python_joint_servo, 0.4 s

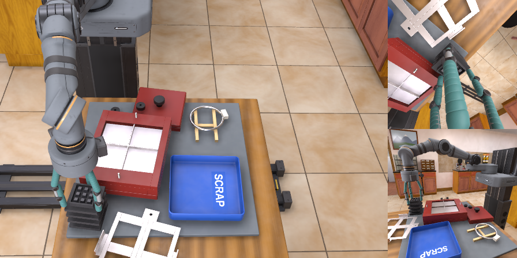R joints 16 -25 66 44 -24 83 -95, 713 45 964, 0 0 -100, 99 -15 0, 84. Torso joints 846. Base. Camera 1354 246 1895, -68 6 -73, 4 100 5
arm.servo_j([0.272, -0.444, 1.158, 0.760, -0.417, 1.449, -1.662])
arm.gripper.move(0.084)
torso.move(0.846)
base.move(0.000, 0.000, 0.000)

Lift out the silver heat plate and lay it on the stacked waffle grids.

arm.servo_j([0.266, -0.436, 1.124, 0.766, -0.430, 1.483, -1.676])
